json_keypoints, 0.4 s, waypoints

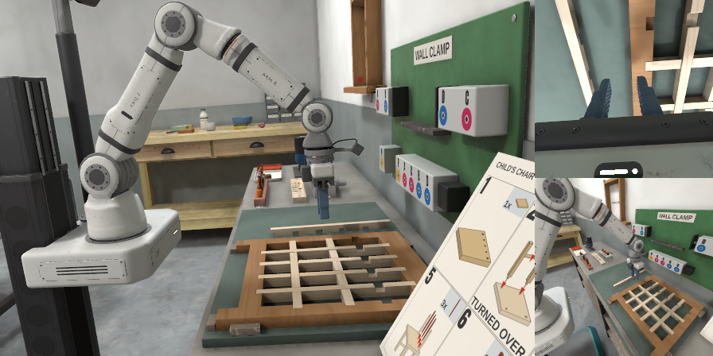R 590 -47 93, 1 -1 -100, 6 -100 1, 33. Camera 548 -1003 383, -9 97 -21, 99 7 -8
{"arm": {"points": [588.2, -45.6, 212.8, 588.1, -20.2, 92.6, 591.4, -73.0, 93.1]}}

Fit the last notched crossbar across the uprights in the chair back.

{"arm": {"points": [608.6, 22.6, 207.9, 607.2, 49.1, 87.9, 610.9, -3.7, 87.9]}}
